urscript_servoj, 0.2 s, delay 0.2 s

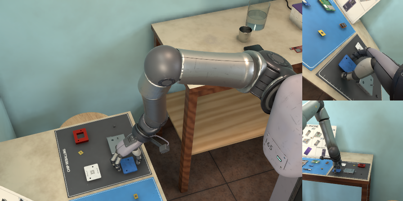R joints 113 2 -24 120 -32 50 26, 416 -274 15, 0 0 -100, 100 -1 0, 50, tips 13 8 105, 19 71 105, 5 70 105, -8 34 56. Torso joints 790. Base. Camera 577 440 1009, -23 -68 -70, -95 32 -1
servoj([1.9771, 0.0318, -0.4202, 2.0947, -0.5509, 0.8648, 0.4611])
rq_move(97)
set_thumb([0.013, 0.008, 0.105])
set_index([0.019, 0.071, 0.105])
set_middle([0.005, 0.070, 0.105])
set_ring([-0.008, 0.034, 0.056])
set_torso([0.790])
set_base([0.000, 0.000, 0.0000])

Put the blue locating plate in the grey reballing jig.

servoj([1.9727, 0.0328, -0.4191, 2.0897, -0.5497, 0.8640, 0.4611])
rq_move(139)
set_thumb([0.013, 0.012, 0.105])
set_index([0.019, 0.062, 0.105])
set_middle([0.005, 0.062, 0.105])
